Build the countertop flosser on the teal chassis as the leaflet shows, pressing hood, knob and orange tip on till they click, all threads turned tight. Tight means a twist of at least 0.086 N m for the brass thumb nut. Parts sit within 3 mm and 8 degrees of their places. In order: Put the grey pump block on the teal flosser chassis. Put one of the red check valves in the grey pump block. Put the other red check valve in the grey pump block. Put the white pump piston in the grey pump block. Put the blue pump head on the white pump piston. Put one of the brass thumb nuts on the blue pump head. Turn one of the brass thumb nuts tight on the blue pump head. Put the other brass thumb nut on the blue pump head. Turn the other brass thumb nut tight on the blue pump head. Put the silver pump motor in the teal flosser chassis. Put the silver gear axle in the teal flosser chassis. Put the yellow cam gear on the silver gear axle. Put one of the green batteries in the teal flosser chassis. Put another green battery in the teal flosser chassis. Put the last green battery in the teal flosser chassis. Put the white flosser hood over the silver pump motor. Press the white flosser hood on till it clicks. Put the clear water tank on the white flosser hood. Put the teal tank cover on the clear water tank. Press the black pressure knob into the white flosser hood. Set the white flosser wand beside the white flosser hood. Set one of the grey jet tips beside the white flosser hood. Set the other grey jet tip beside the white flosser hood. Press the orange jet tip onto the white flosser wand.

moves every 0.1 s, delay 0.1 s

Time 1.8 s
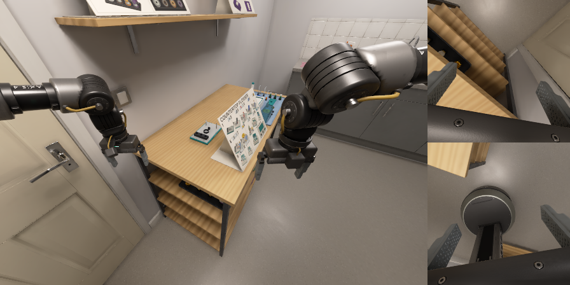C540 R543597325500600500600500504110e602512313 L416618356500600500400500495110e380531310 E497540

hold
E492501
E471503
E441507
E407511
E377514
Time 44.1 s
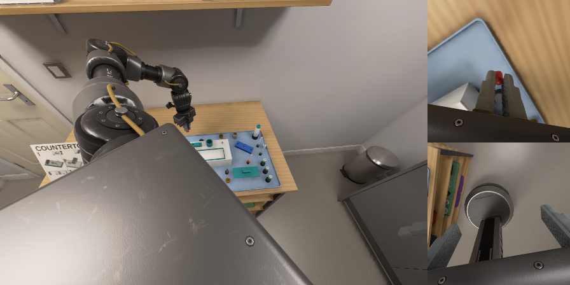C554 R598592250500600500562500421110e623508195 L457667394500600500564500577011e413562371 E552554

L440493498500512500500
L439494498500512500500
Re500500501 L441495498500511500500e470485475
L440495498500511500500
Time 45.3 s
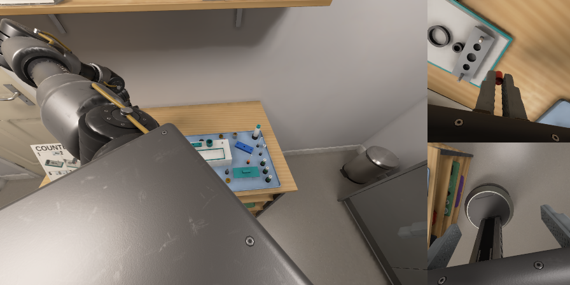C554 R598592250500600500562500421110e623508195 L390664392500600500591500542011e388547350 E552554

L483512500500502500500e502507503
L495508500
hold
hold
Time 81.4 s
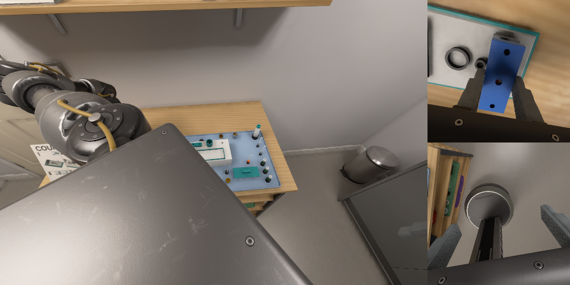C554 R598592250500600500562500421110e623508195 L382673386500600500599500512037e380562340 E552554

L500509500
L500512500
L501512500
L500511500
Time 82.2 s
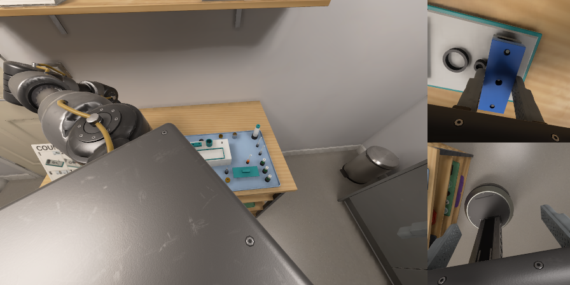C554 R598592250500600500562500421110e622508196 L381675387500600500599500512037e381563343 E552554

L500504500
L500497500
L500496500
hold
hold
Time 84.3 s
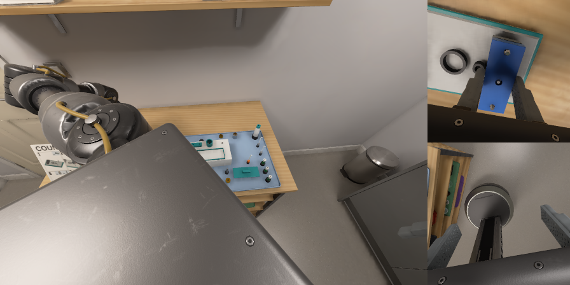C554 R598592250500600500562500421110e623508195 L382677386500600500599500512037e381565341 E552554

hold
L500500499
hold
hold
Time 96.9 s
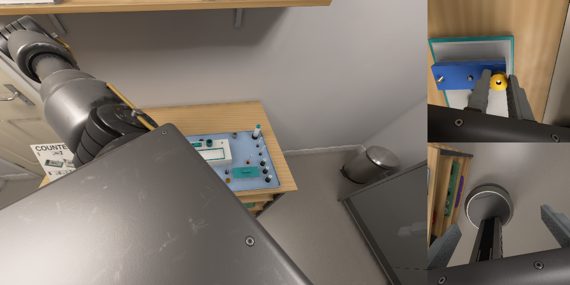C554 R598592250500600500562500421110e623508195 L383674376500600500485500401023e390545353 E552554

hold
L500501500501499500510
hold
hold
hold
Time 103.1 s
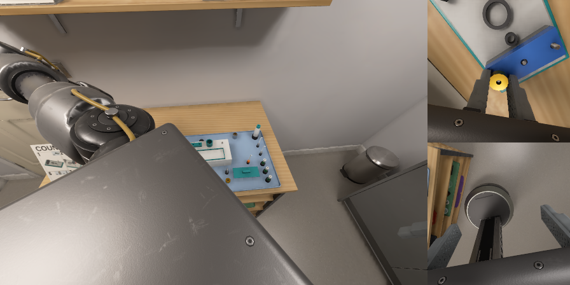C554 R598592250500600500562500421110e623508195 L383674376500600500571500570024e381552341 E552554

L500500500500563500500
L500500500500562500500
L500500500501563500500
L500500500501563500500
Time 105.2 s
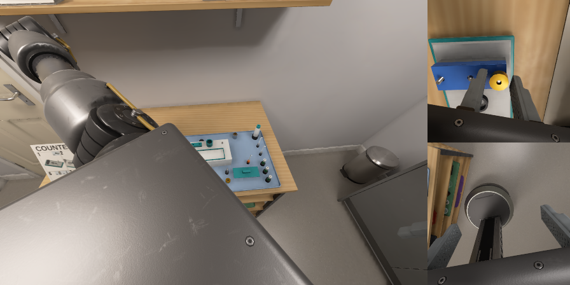C554 R598592250500600500562500421110e623508195 L383674376500600500486500401033e390546353 E552554

L499499500500442500500e493501492
L499499499500438500500
L500500500500437500500
L500500499500437500500e492504491
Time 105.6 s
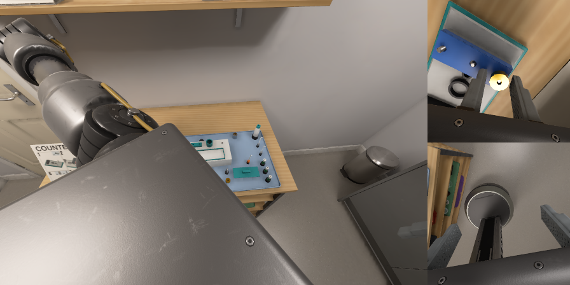C554 R598592250500600500562500421110e623508195 L383674376500600500549500413033e388546351 E552554

L500500500500437501500
L500500500500438500500e490506488
L500500500500437500500
L500499500500437500500
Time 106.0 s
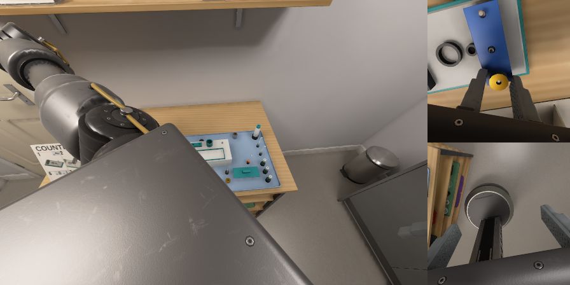C554 R598592250500600500562500421110e623508195 L383674376500600500597500476033e385548347 E552554

L500499500500437500500e490508487
L500500500500437500500
L500500499500438500500
L501500500499438500500e491513488
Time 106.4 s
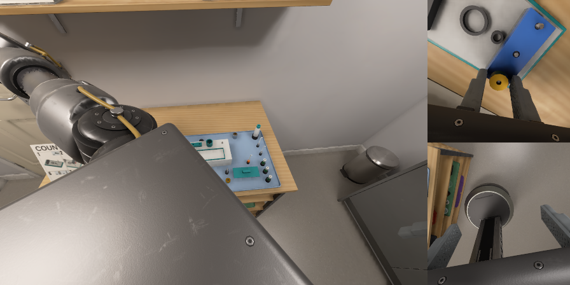C554 R598592250500600500562500421110e623508195 L383674376500600500584500555033e382551342 E552554

L500500500499437500500
L500500500500437500500
L499500499500437500500
L500500500500438500500e492517484
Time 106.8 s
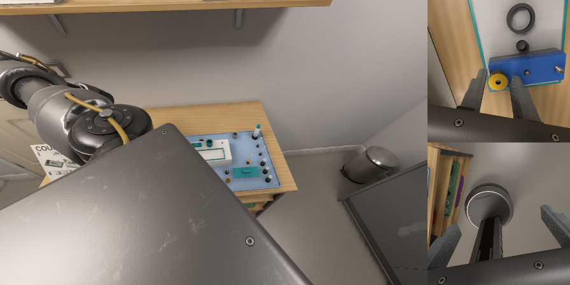C554 R598592250500600500562500421110e623508195 L383674376500600500517500599033e378556338 E552554

L500500500500438500500
L501500500500437500500
L500499500500437500500
L500500500500438500500
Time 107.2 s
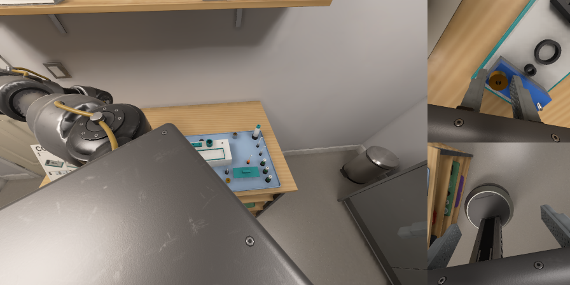C554 R598592250500600500562500421110e623508195 L383674376500600500440500580033e376562332 E552554

L500500500500438500500
L500500500500437500500e498522489
L501499500500437500500
L500500500500438500500
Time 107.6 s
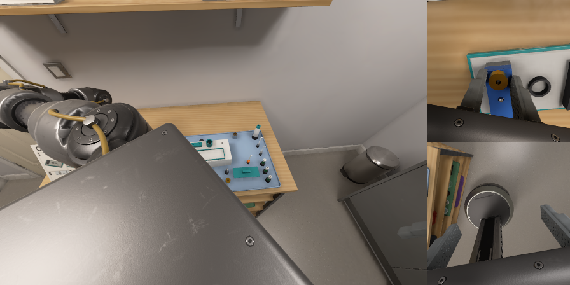C554 R598592250500600500562500421110e623508195 L383674376500600500401500511033e374569327 E552554

L500500500500438500500
L500500500500441500500
L501500500500460500500
L500500500
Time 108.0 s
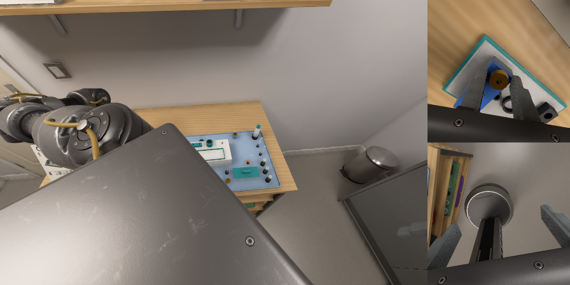C554 R598592250500600500562500421110e623508195 L383674376500600500423500436033e374576324 E552554

L500500500500496500500
L500500500500500500486
hold
hold
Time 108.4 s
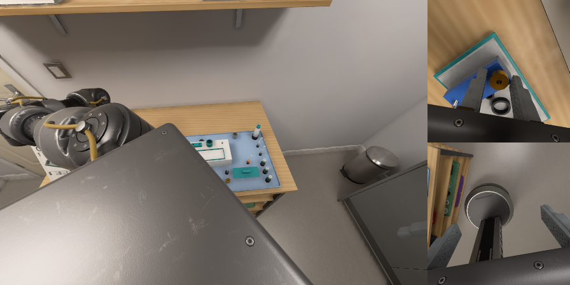C554 R598592250500600500562500421110e623508195 L383674376500600500435500424033e374577323 E552554

hold
L500500500500504500500
L500500500500523500500e499496501
L500500500500544500500
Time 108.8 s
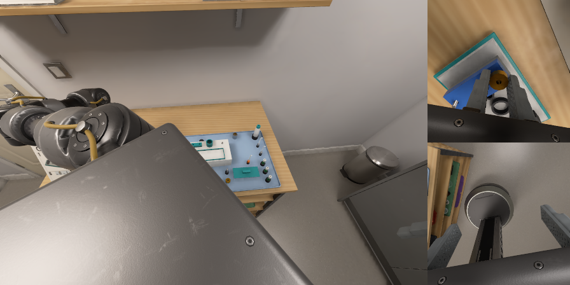C554 R598592250500600500562500421110e623508195 L383674376500600500434500425024e374577323 E552554

L500500500500558500490
L500500500500562500500
L500500500500563500500
L500500500500563500500e502481512
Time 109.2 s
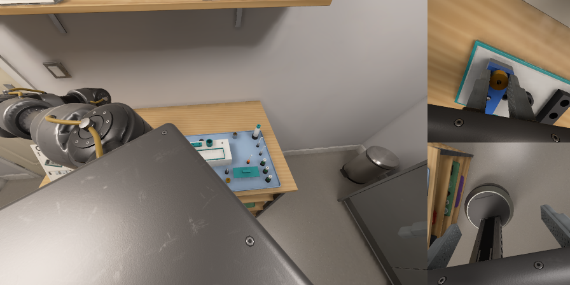C554 R598592250500600500562500421110e623508195 L383674377500600500402500480024e374571326 E552554

L500500500500563500500
L500500500500563500500
L500500500500563500500e504482512
L500500500500563501500
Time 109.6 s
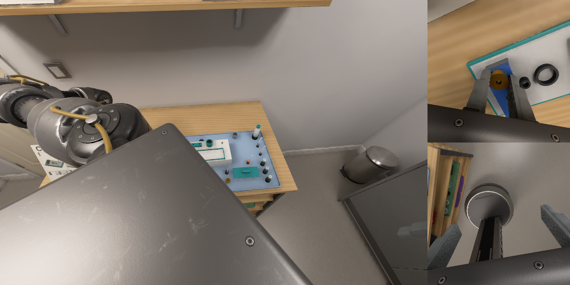C554 R598592250500600500562500421110e623508195 L383674376500600500419500558024e375564331 E552554

L500500500500563501500
L499500500500562501500
L499500500500562501500e507486515
L499500500500563501500
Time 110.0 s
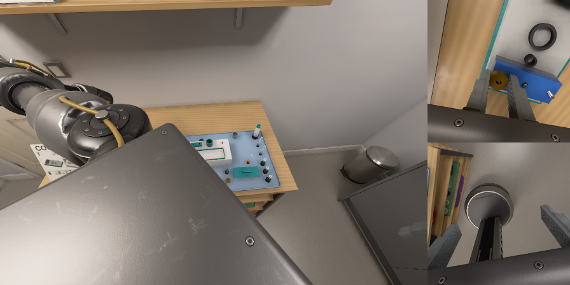C554 R598592250500600500562500421110e623508195 L383674376500600500487500599024e377557336 E552554

L499500500500562500500
L499500500500562500500e509488514
L500500500500562500500
L500500500500563500500e508490511
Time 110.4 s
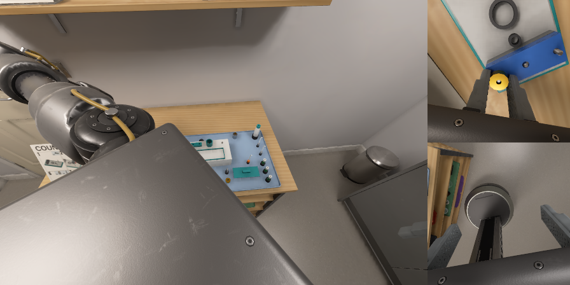C554 R598592250500600500562500421110e623508195 L383674376500600500563500577024e381552341 E552554

L500499500500563500500
L500499501500563500500
L500499500500562500500e508493510
L500499500501562500500
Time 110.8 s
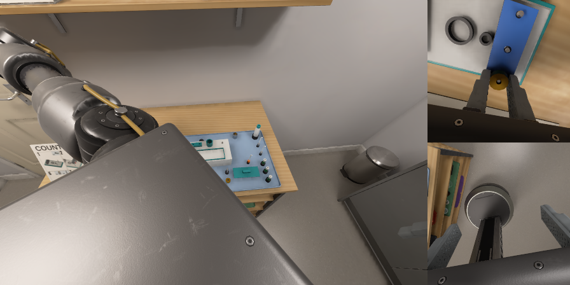C554 R599592250500600500562500421110e623508195 L383674376500600500600500506024e384549346 E552554

L500500500501562500500
L500500500500563500500
L500499500500563500500e507496508
L500499500500562500500
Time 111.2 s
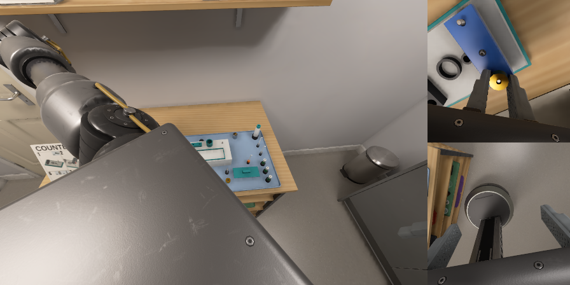C554 R599592250500600500562500421110e623508195 L383674376500600500573500432024e388547350 E552554

L500499500500562500500
L500499500500559500500
L500499500500541500500
hold
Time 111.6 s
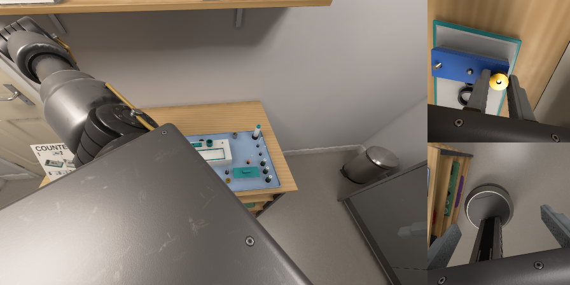C554 R599592250500600500562500421110e623508195 L383674376500600500502500400024e390546353 E552554

hold
hold
hold
hold
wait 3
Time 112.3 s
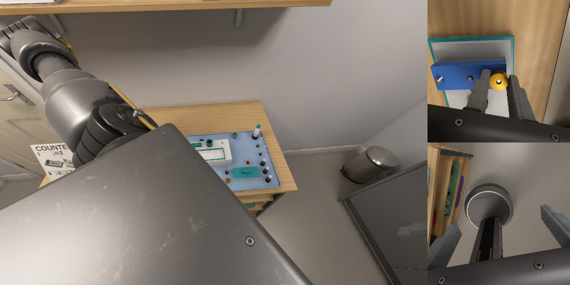C554 R599592250500600500562500421110e623508195 L383674376500600500485500401024e391545354 E552554

L500498500500500500510
L500498500500500500508
hold
hold
L501500499500489500500e496502496
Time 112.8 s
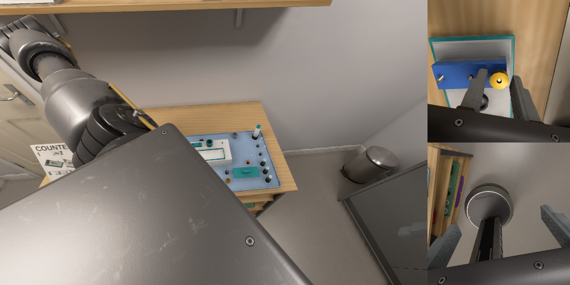C554 R598592250500600500562500421110e623508195 L383674376500600500485500401032e391545353 E552554

L500500499500470500500
L500500500500454500500
L500500500500446500500
L500500500500445500500e493502492
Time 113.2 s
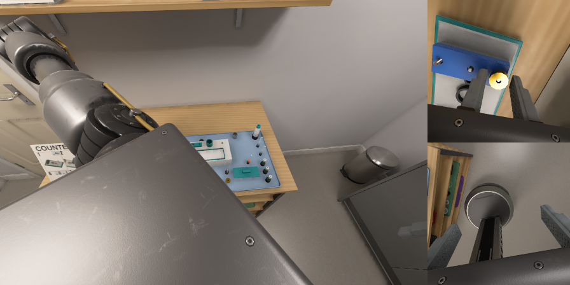C554 R599592250500600500562500421110e623508195 L383674376500600500526500403032e389546352 E552554

L500500500500445500500
L500500500500445500500
L500500500500445500500e493505492
L500500499500455500500
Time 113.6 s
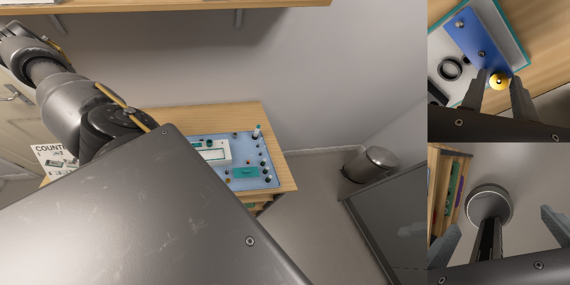C554 R598592250500600500562500421110e623508195 L383674376500600500583500444032e387547349 E552554

L501500500500475500500
hold
L500499500500499500500
L500499500500500500487
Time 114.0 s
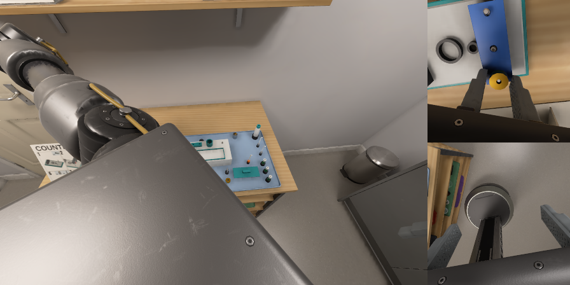C554 R599592250500600500562500421110e623508195 L383674376500600500596500473032e385548347 E552554

hold
hold
hold
hold
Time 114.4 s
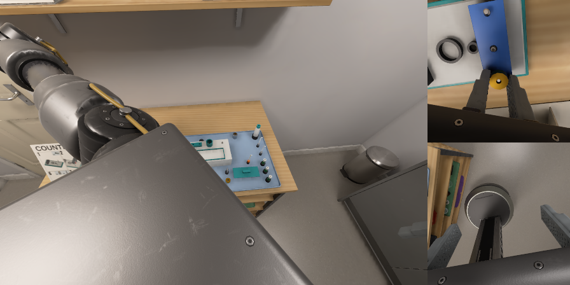C554 R598592250500600500562500421110e623508195 L383674376500600500596500473024e385548347 E552554

hold
L500500500500511500500
L500500500500530500490
L500500500500547500500
L500500500500554500500e506497507
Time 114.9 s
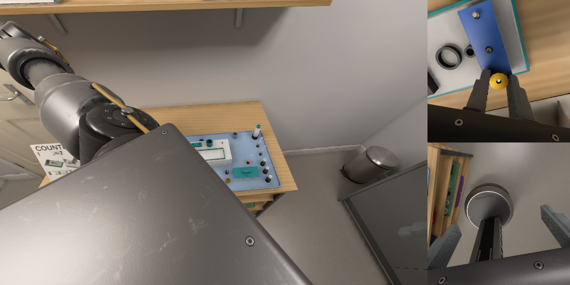C554 R598592250500600500562500421110e623508195 L383674376500600500588500452024e386547348 E552554

L500500500500555500500
L500500500500556500500
L500500500500556500500
L500500500500555500500e505497505
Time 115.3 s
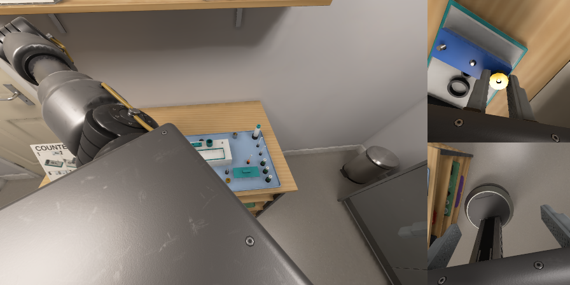C554 R599592250500600500562500421110e623508195 L383674376500600500534500406024e389546351 E552554

L500500500500545500500
L500500500500525500500
hold
hold
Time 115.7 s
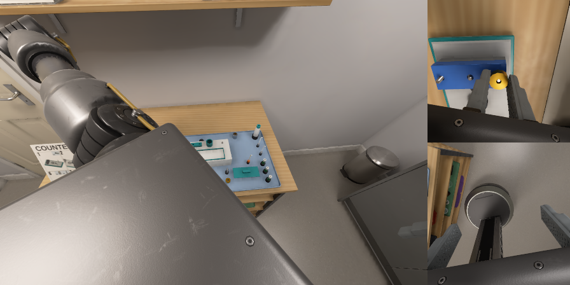C554 R598592250500600500562500421110e623508195 L383674376500600500485500401024e390545353 E552554

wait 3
L500501500
hold
hold
L500501500500500500510
L500501500500500500508
hold
hold
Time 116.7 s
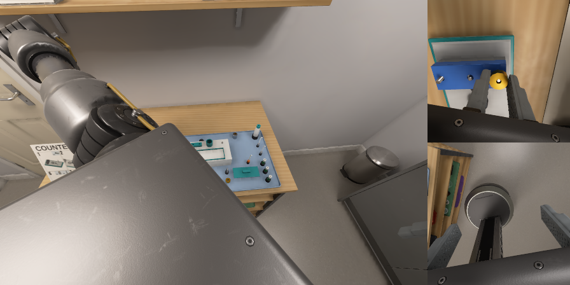C554 R598592250500600500562500421110e623508195 L383674376500600500485500401029e390545353 E552554

L500500500500488500500
L500500499500466500500
L500500499500447500500
L500500500500439500500e492502491
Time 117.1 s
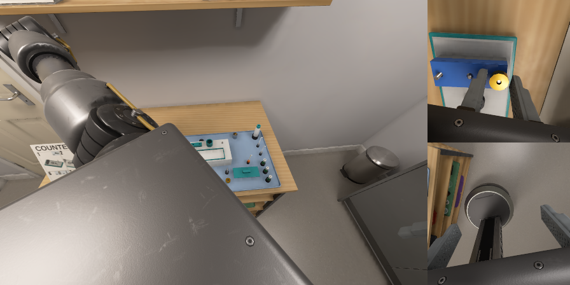C554 R598592250500600500562500421110e623508195 L383674376500600500502500400032e390546353 E552554

L500500500500437500500
L500500500500438500500
L499499500500438501500e492504491
L499499500500438501500
